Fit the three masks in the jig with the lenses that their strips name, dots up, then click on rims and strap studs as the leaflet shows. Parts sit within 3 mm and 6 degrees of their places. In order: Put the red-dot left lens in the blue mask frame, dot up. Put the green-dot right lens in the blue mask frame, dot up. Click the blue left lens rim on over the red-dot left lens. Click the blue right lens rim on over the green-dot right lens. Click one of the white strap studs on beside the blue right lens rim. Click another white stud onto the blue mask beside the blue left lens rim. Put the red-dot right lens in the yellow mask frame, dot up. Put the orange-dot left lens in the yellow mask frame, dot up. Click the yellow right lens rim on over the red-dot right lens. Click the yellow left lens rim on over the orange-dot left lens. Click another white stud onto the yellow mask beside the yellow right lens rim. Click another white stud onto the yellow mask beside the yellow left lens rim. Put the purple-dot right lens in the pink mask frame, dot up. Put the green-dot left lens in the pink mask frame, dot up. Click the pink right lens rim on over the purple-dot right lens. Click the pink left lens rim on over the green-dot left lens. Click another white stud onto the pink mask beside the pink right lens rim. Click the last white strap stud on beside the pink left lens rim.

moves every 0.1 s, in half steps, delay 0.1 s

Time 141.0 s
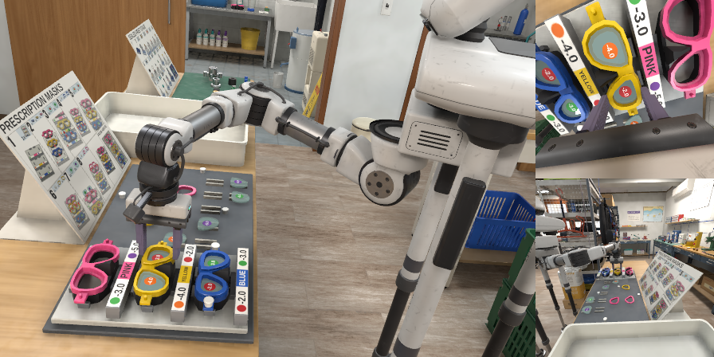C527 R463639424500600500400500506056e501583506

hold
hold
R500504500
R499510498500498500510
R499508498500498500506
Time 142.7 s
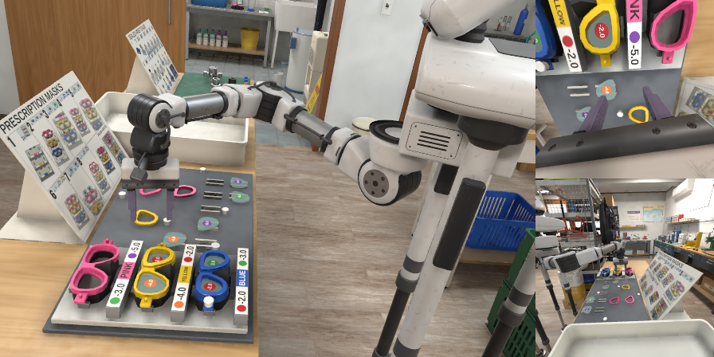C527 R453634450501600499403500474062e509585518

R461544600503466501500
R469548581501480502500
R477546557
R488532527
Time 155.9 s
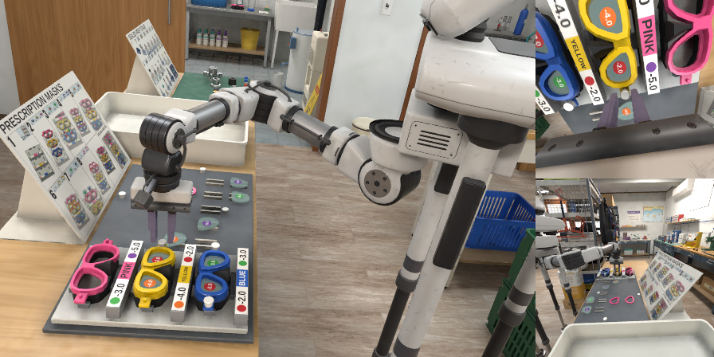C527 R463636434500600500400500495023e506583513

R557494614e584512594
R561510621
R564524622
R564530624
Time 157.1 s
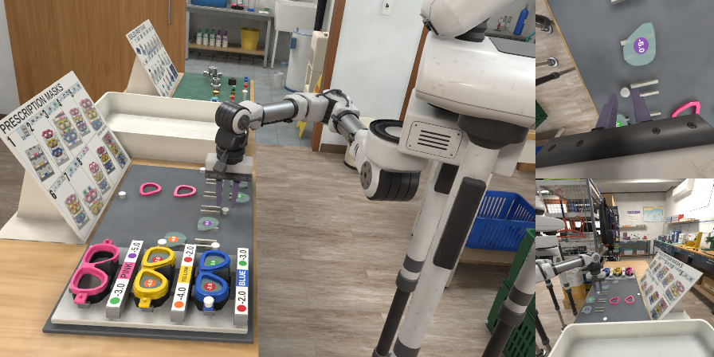C527 R491646488500600500400500496026e557594550

R500500500
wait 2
R498510501
R498520501
R500520500
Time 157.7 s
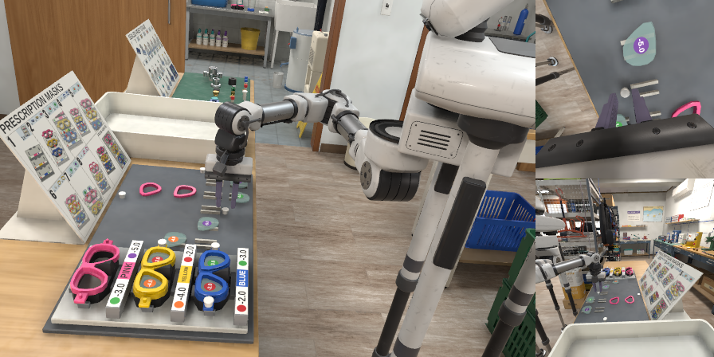C527 R491647488500600500400500496026e556594550

R500512500500500500483
R500506500
hold
hold
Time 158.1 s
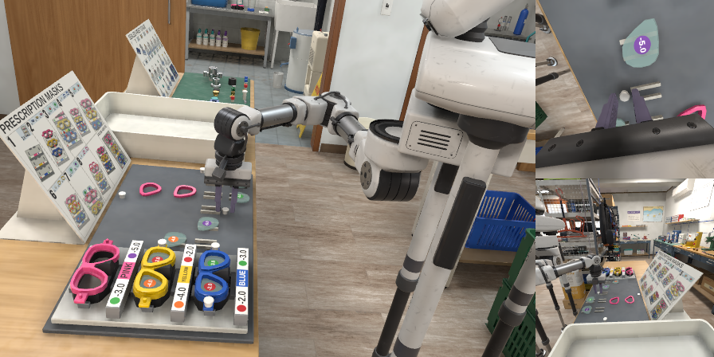C527 R490650488500600500400500496026e556596550

hold
hold
R500498500
R498478494
R494456483
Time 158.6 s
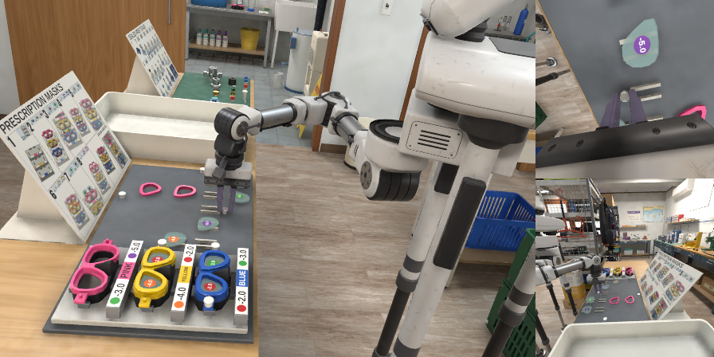C527 R490650488500600500400500496017e556596550

R484446448
R476452413
R467462389
R465468381e387476442
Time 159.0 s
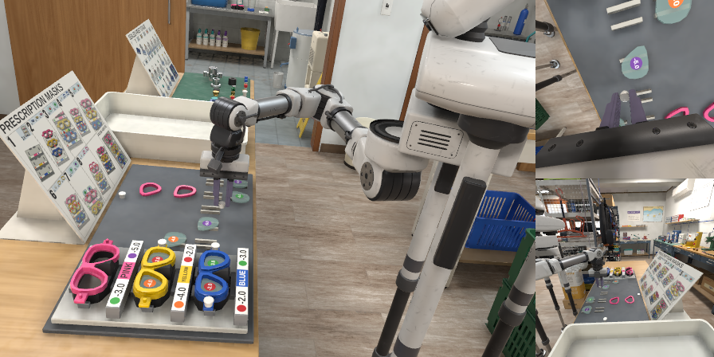C527 R488641479500600500400500496017e547590546

R463472377
R465474377
R465478377
R465484377
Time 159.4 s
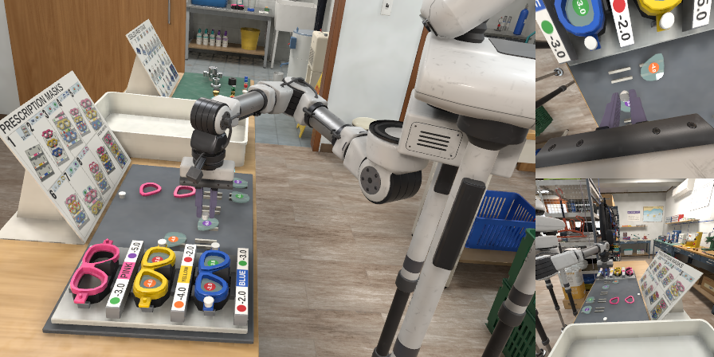C527 R481635454501600500400501496017e524584533

R465492375
R465498375
R465500375
R465500377
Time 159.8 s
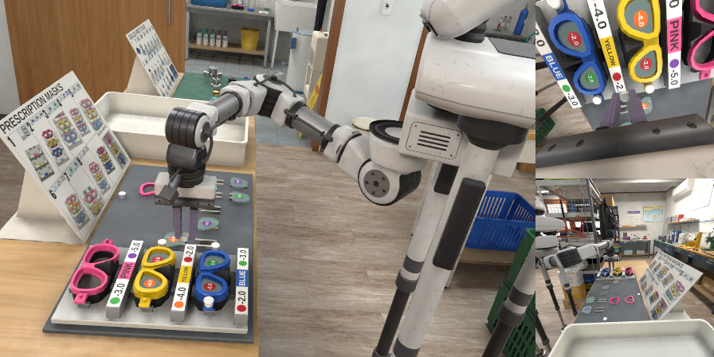C527 R473632426501600500400501496017e503580507

R464502379
R465504383
R472510402
R479516429
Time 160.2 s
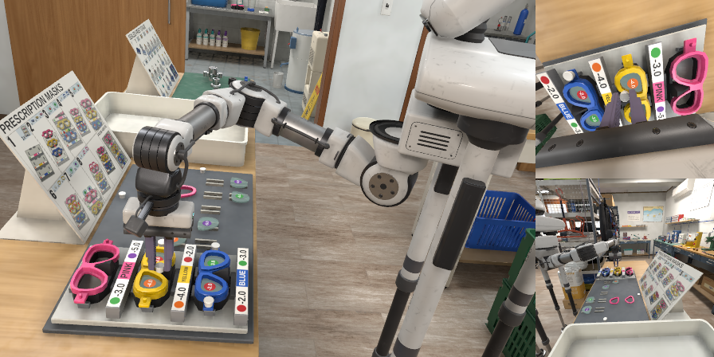C527 R467633404501600500400501496017e495579490

R487518462
R493514487
R498508501
hold
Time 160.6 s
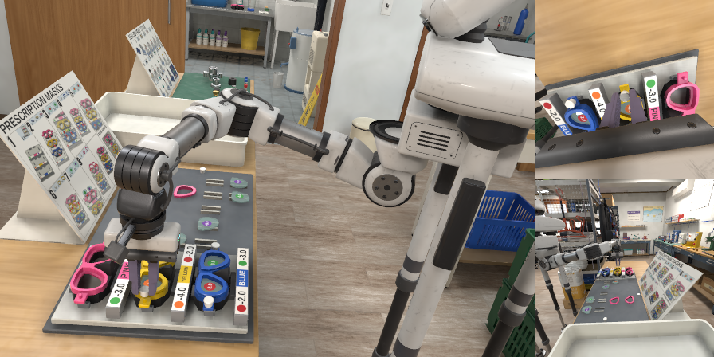C527 R464636394500600500400500496017e492581480

hold
hold
R500504500
R501510497
R501516497
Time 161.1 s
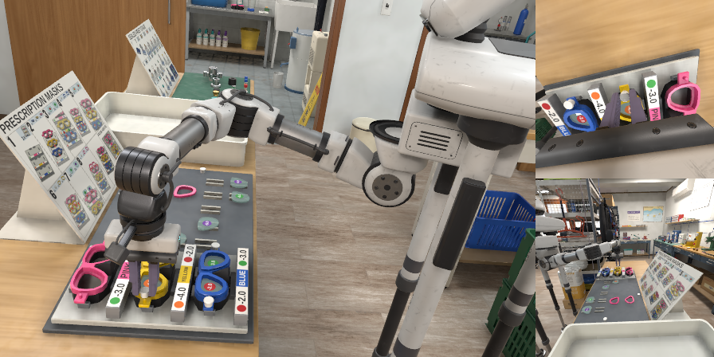C527 R464637394500600500400500496017e492582480

R500518500
R499520503
R499520504
R499522504
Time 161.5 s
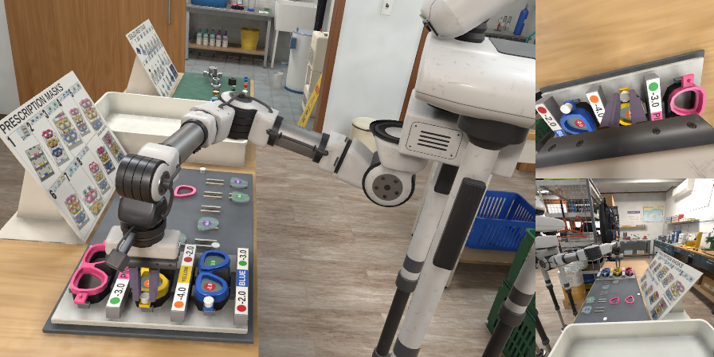C527 R464639394500600499400500496017e492583480

hold
R499508503
R501498502
R500494500
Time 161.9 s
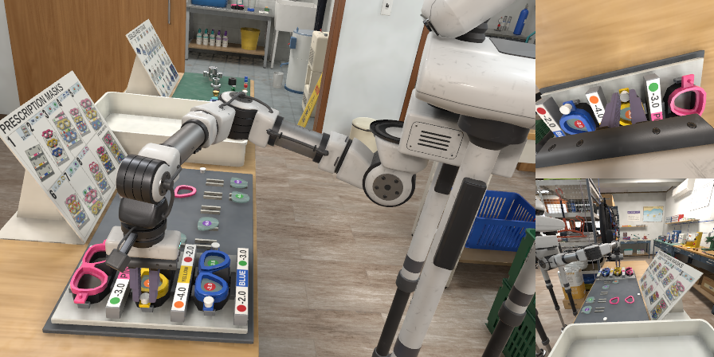C527 R464639394500600499400500496017e492583481

hold
R500494500
hold
hold
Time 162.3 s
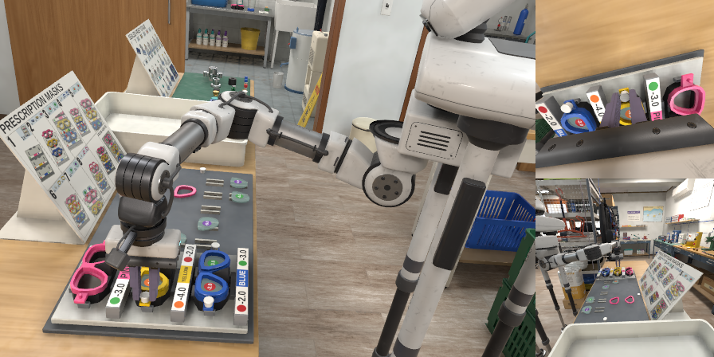C527 R464638394500600500400500496017e492582480

R500498500
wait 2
R500504500
R501508502500500500510
R501508502500500500506
hold
